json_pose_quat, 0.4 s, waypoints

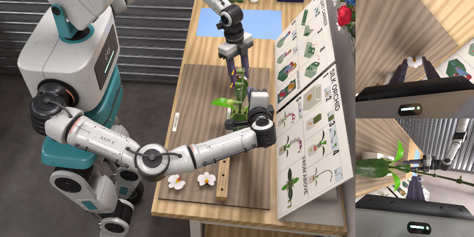R 581 42 211, -14 93 -34, 0 35 94, 0. L 543 245 71, 17 -15 -97, 67 75 0, 51. Base. Camera 549 -896 1149, -15 64 -75, 99 16 -6
{"right": {"position": [0.581, 0.042, 0.211], "rotation": [0.060, 0.042, -0.818, -0.571], "gripper": 0.000}, "left": {"position": [0.543, 0.245, 0.071], "rotation": [0.107, 0.355, 0.928, -0.040], "gripper": 0.051}, "base": [0.000, 0.000, 0.000]}

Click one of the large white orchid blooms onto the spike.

{"right": {"position": [0.580, 0.042, 0.211]}, "left": {"position": [0.535, 0.240, 0.099], "rotation": [0.165, 0.339, 0.926, -0.027], "gripper": 0.050}}
